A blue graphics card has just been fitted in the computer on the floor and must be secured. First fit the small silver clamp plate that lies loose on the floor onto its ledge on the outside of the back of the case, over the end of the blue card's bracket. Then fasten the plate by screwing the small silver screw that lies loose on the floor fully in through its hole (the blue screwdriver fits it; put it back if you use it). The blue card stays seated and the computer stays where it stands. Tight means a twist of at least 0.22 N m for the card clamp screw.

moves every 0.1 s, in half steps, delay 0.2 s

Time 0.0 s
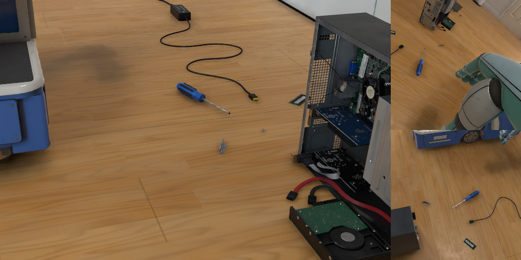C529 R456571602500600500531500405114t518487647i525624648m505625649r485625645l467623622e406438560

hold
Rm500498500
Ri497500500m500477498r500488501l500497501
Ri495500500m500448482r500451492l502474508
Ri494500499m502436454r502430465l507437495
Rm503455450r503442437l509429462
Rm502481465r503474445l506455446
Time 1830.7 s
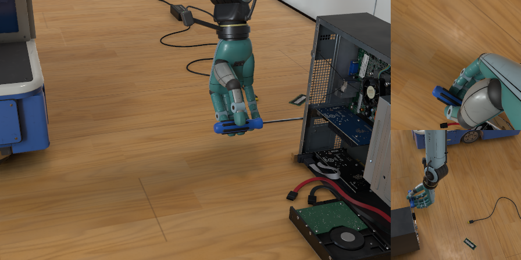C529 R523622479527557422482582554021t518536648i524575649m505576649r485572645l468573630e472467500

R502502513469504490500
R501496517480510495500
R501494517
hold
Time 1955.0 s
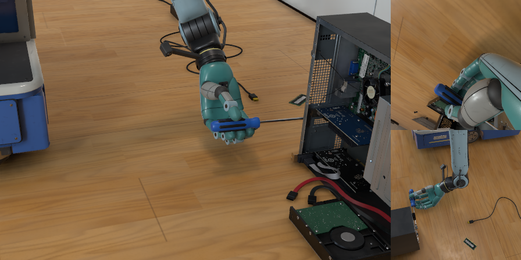C529 R522622480536496407500600496018t517538648i525574649m505575648r484574645l468573630e455500515

R501488498542500512500
R499486497550502514500
R499486497552502515500
R500486496553502516500
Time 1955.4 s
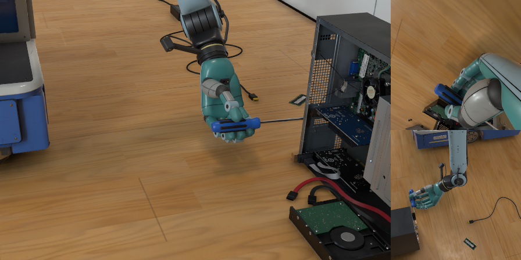C529 R522622480536511407495599510018t517538648i525574649m505575648r484574645l468573630e462487514

R500488496553502516500
R501488494553502516500
R501490494552502518500
R501490494549502516500
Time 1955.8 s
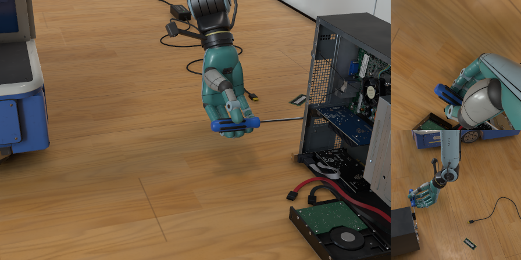C529 R522622481534539414487592536018t517538648i525574649m505575648r484574645l468573630e470470507

R501492494538500511500
R503494495
hold
hold
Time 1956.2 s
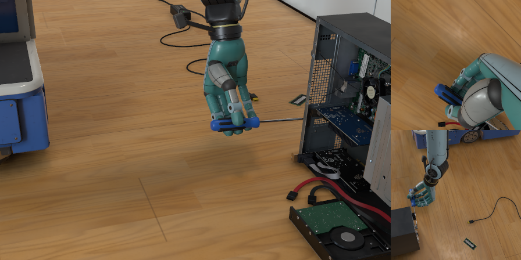C529 R522622480530560426480580557018t517538648i525574649m505575648r484574645l468573630e475461499

hold
hold
R501500498501502498500
hold
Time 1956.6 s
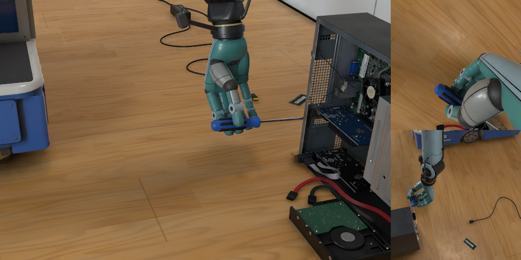C529 R522622480529563428480578559018t517538648i525574649m505575648r484574645l468573630e476461498

R503498499501500498500
Rm501495498r501497499
hold
hold
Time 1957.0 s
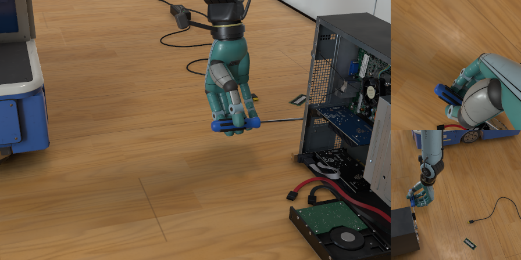C529 R522622480530563428480578560018t517538648i525574649m505575648r484574645l468573630e476461497

hold
R502496501
hold
hold
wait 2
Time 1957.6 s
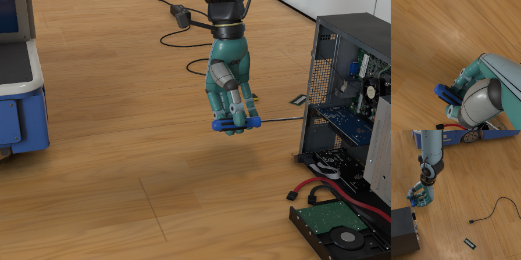C529 R523621480530563428480578560018t517538648i525574649m505575648r485574645l468573630e476460497

hold
hold
R504500500
R506500501
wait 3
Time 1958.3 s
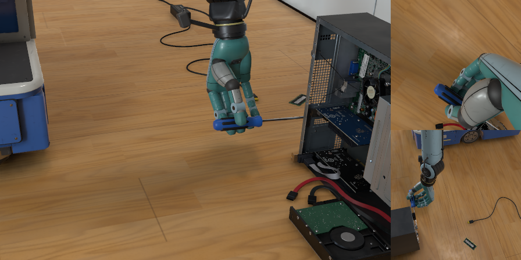C529 R523621480530563428480578560018t517538648i525574649m505575648r485574645l468573630e476461497

R503498502
R503500502501500498500
hold
hold
R504498500
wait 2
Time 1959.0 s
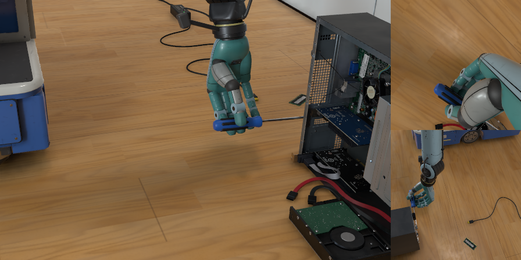C529 R523621480530563428481578560018t518538648i525574649m505575648r485574645l468573630e476461497

R503502507500506496500
R502504513504510493500
R500504512515508498500m500496499
R503498507527504502500
R504496500531502507500
R505494496529500506500
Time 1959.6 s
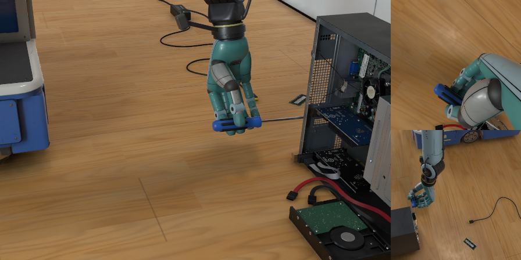C529 R523622482528565429484576563018t518538648i525574649m505575648r485574645l468573630e477460496

R503494495525500506500
R506494494523500505500
R506486494515500509500
R508478495505498515500
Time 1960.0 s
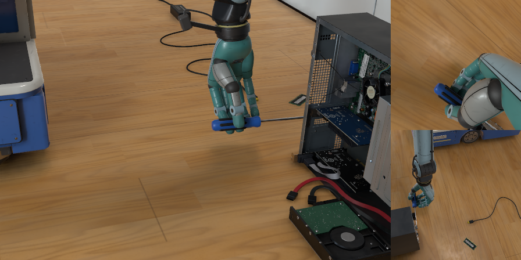C529 R523622482526575439482566573018t518538648i525574649m505575648r485573645l468573630e481457492

R507478497491498511500
R504488500478498505500
R502496504469498497500
R501502506461498490500
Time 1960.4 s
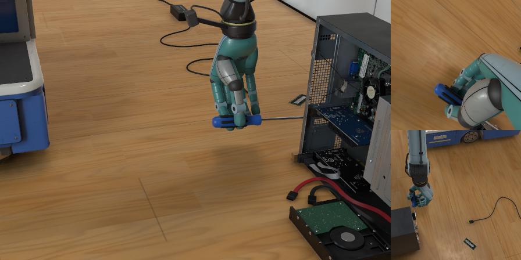C529 R523620481521578441477562575018t518538648i525574649m505575648r485574645l468573630e482455490

R502506504465496485500
R504512498477494484500
R503512495490494486500
hold
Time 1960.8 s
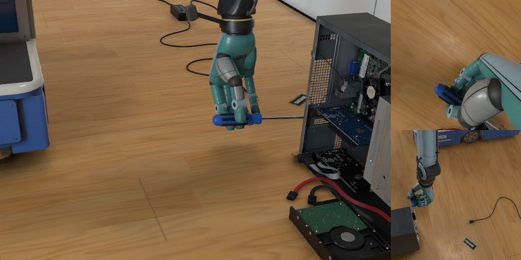C529 R523620481525566429478575562018t518538648i525574649m505575648r485574645l468573630e479459498

hold
R503500502499498497500
hold
hold
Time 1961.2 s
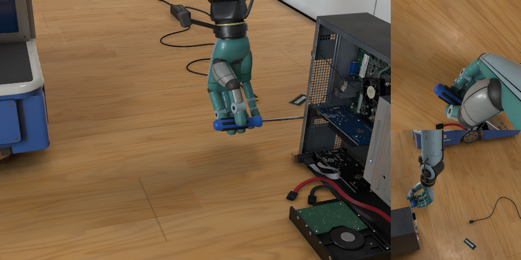C529 R523621480529563428481578560018t518538648i525574649m505575648r485574645l468573630e479460498

hold
hold
R502498508502506497500
R501500514504510498500
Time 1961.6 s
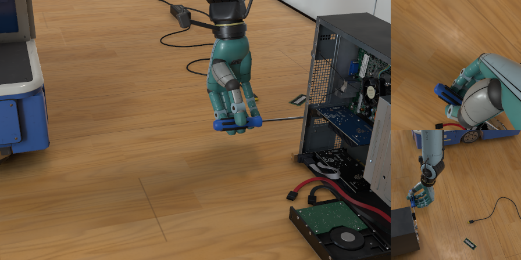C529 R523621480530562428481578559018t518538648i525574649m505575648r485574645l468573630e478460498

R502498513514510499500
R503496507526508504500
R503494499531504507500
R505494496531502507500
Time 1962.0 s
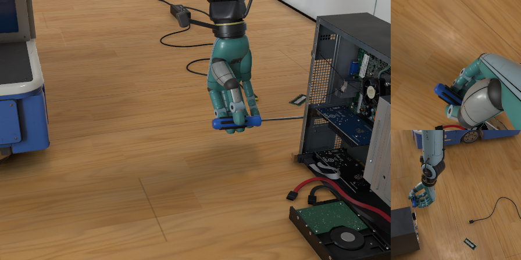C529 R523622482527566430483575564018t518538648i525574649m505575648r485574645l468573630e479459497

R503494495527500505500
R506492494524498507500
R508484491514496511500
R508480491502492513500
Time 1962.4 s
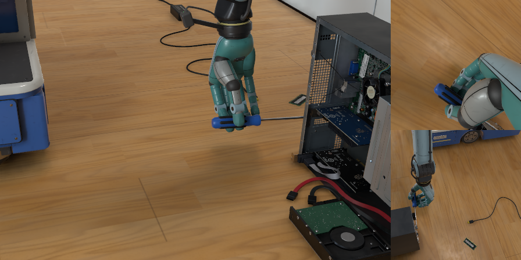C529 R523621482523577440481564575018t518538648i525574649m505575648r485574645l468573630e482455490

R506484494486494508500
R503492499474496500500r501496499
R502500504465498492500
R502506504462498489500
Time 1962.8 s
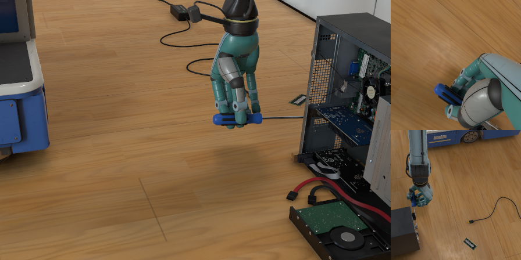C529 R523619481521576439475565572018t518538648i525574649m505575648r485574645l468573630e482455491

R503510502470496484500
R503514499483496482500
R503512499
hold
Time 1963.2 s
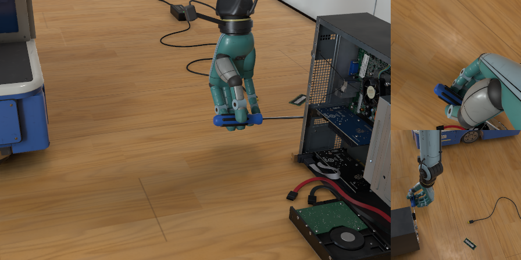C529 R524620480527564428479577560019t518538648i525574649m505575648r485574645l468573630e480458498

R503502502500498496500
hold
R503498502
hold
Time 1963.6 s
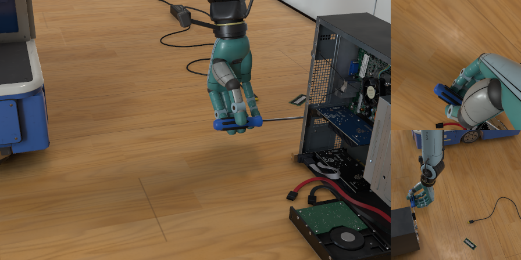C529 R523621480530562428481578559018t518538648i525574649m505575648r485574645l468573630e480459498

hold
R502504504501502494500
R501510506505504491500
R501510506516504493500
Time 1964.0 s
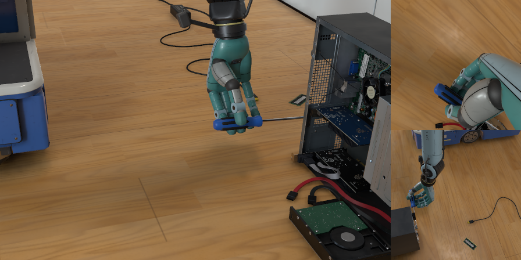C529 R523621480530562428481578559018t518538648i525574649m505575648r485574645l468573630e480459498

R502504504523502500500
R503498499527502505500
R502496497526500507500
R505494496523500505500
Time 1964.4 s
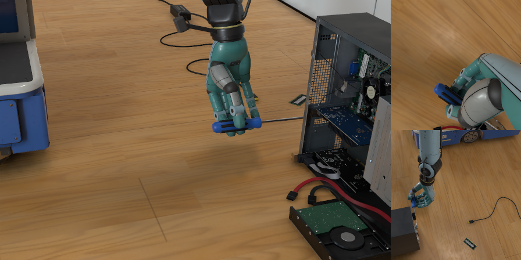C529 R523623481530568433483573567018t518538648i525574649m505575648r485573645l468573630e481458495

R503496495520500503500
R503496495517500503500
R506496494517496503500
R508492486510490506500
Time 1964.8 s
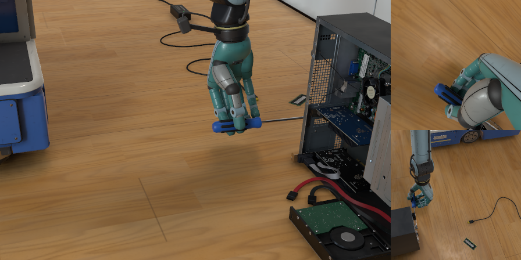C529 R523623481528576441481564574018t518538648i525574649m505575648r485573645l468573630e483456490

R509490482504486505500t500517494r500496498
R508492484493488503500
R505496491487492499500
R504498498482498496500
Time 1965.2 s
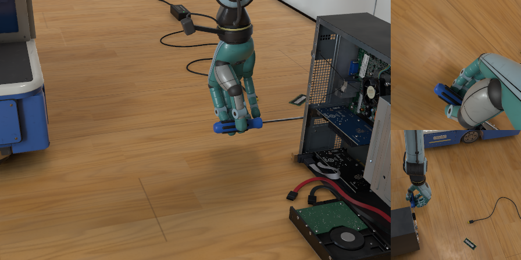C529 R524622479529579445475561575018t518538647i525574649m505575648r485573644l468573630e483455486

R502500504479500492500
R501502506477500491500
R501502506476500490500
R503502507474500489500
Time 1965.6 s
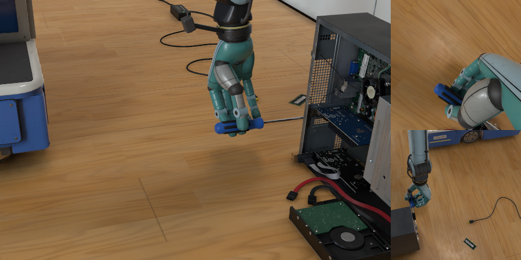C529 R524622478531572438476569568018t518538647i525574649m505575648r485573644l468573630e482456491

R503498511479506492500
R502494515485510498500
R502494515493510500500
R503494511
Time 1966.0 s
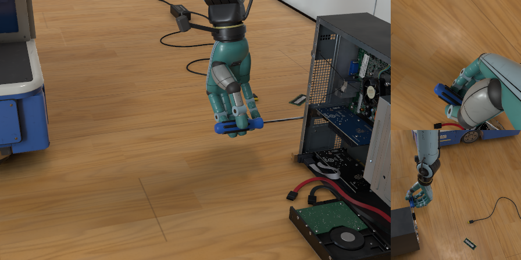C529 R524622479532563430480577560018t518538647i525574649m505575648r485574644l468573630e481459497

hold
hold
hold
R503498502
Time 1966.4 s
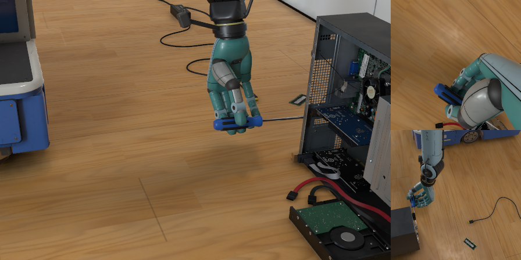C529 R523621480530562428481578560018t518538647i525574649m505575648r485574644l468573630e480459498

hold
R501498510501506498500
R499498516503510499500
R501498514512510503500
R502496508523508505500
R503494499531504507500
R505494496531502507500
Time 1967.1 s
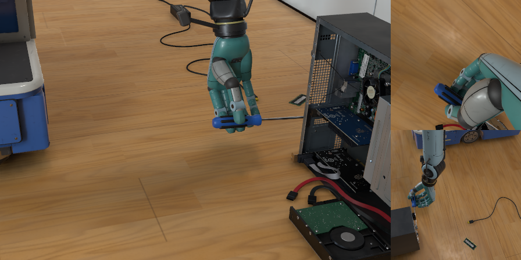C529 R523621482527565428483576562018t518538647i525574649m505575648r485573644l468573630e481458498

R504494493529500506500
R506494490525494506500
R510494476517484503500
R509496470506478501500
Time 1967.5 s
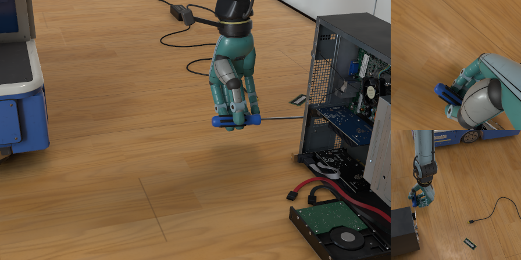C529 R523621482523576439480565573018t518539647i525574649m505575648r485573644l468573630e483455491

R509498475494482499500
R505500489484490495500
R503500499479496492500
R501502506474498489500
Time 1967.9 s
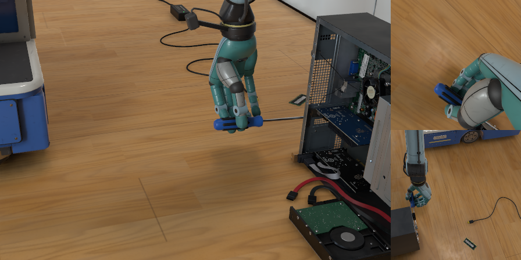C529 R524621479527578443473563573018t518538647i525574649m505575648r485573644l468573630e483455488

R501502506471500489500
R502502508472502488500
R501502514480508490500
R500500519488510493500
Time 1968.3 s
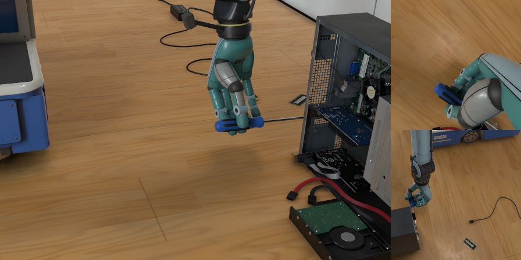C529 R524621478531568434475573564018t518538647i525574649m505575648r485573644l468573630e482457494

hold
R501498510498506499500
hold
hold
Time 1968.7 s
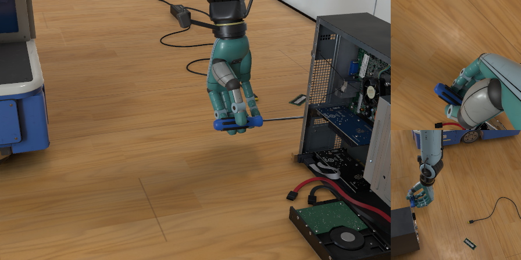C529 R523621480530563428480578560018t518538647i525574649m505575648r485573644l468573630e480459498

R503500502
hold
hold
R504492505499504502500
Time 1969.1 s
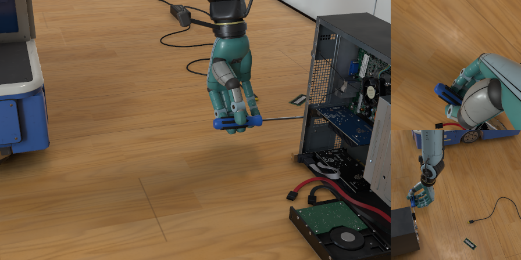C529 R523621480530563428481578560018t518538647i525574649m505575648r485573644l468573630e480459498

R505486508500506507500
R503484507512506512500
R502486504525506513500
R506490499533504511500
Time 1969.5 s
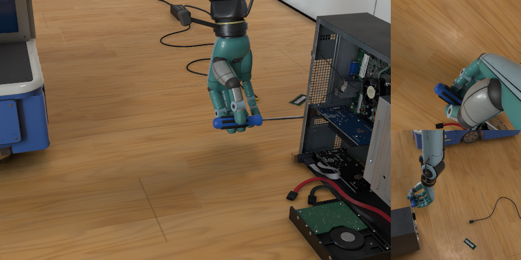C529 R523620481527563427480578560018t518538647i525574649m505575648r485573644l468573630e481458499

R505492496536504510500
R506500490533498504500
R506514483526490492500
R504520479514486485500
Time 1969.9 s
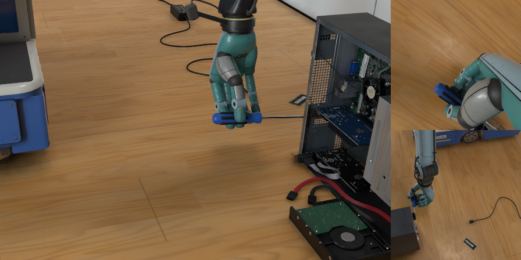C529 R523619482521575437477566571018t518539647i525574649m505575648r485573644l468573630e483455491

R503518480501488484500t498516495m499495498r501497499
R504508490491494488500
R503504499486498492500
R502502504484500492500
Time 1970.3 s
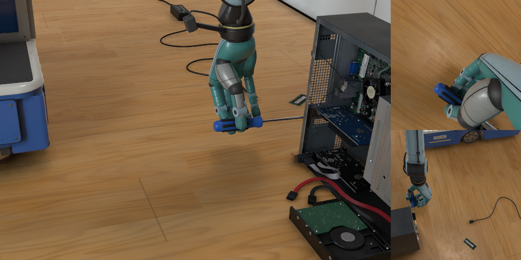C529 R524622479529578444476562574018t518538647i525574649m505575648r485573644l468573630e483456487

R501502506481500493500
R501502506476500490500e469524542
R503500507471502489500e460528546
R503488514473508498500
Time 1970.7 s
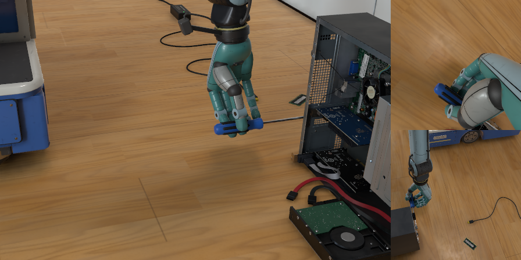C529 R524622479532572438478569569018t518538647i525574649m504575648r486573644l468573630e481457492

R504476521480514509500
R502474520501514517500
R502480513520510517500
R502486504534506514500
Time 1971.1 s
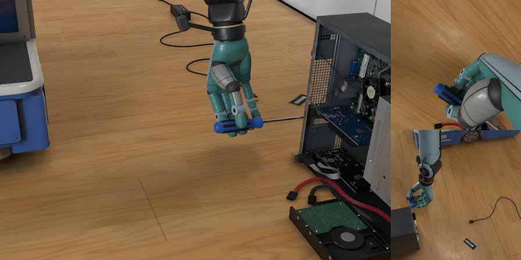C529 R524621480529563428480577560018t518538647i525574649m504575648r486573644l468573630e479459498

R504492498538504511500
R506500490534498502500
R507516481526488492500
R504520479512486484500
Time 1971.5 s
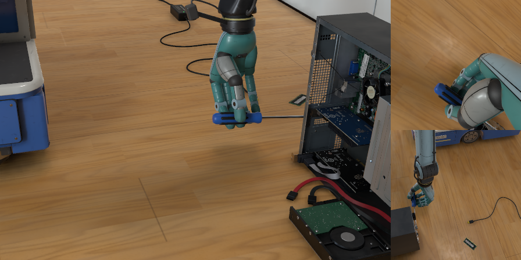C529 R523619482521575438477566572018t518538647i525574649m504575648r486573644l468573630e482455491

R504516482498490485500
R504508493488494488500
R502504501486498492500
R502502504484500492500
